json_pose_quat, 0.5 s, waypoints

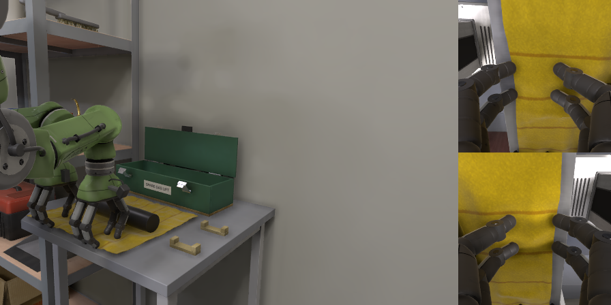R 287 -82 15, 0 0 -100, -100 -2 0, 40, tips 19 -28 147, 18 28 146, -18 29 146, -18 -28 146. L 284 97 15, 0 0 -100, 100 2 0, 41, tips 18 28 147, 18 -29 146, -18 -29 146, -18 28 147. Base. Camera -120 -673 332, 84 53 -16, 54 -84 5
{"right": {"position": [0.287, -0.082, 0.015], "rotation": [0.000, -0.713, 0.701, -0.001], "gripper": 0.040, "thumb": [0.019, -0.028, 0.147], "index": [0.018, 0.028, 0.146], "middle": [-0.018, 0.029, 0.146], "ring": [-0.018, -0.028, 0.146]}, "left": {"position": [0.284, 0.097, 0.015], "rotation": [0.000, 0.699, 0.715, 0.000], "gripper": 0.041, "thumb": [0.018, 0.028, 0.147], "index": [0.018, -0.029, 0.146], "middle": [-0.018, -0.029, 0.146], "ring": [-0.018, 0.028, 0.147]}, "base": [0.000, 0.000, 0.000]}

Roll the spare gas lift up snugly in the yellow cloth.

{"right": {"position": [0.291, -0.083, 0.013], "rotation": [0.000, -0.714, 0.701, -0.001], "gripper": 0.024, "thumb": [0.019, -0.019, 0.147], "index": [0.018, 0.020, 0.146], "middle": [-0.018, 0.022, 0.146], "ring": [-0.018, -0.021, 0.146]}, "left": {"position": [0.288, 0.098, 0.013], "gripper": 0.025, "thumb": [0.018, 0.019, 0.147], "index": [0.018, -0.022, 0.146], "middle": [-0.018, -0.019, 0.146], "ring": [-0.018, 0.020, 0.147]}}
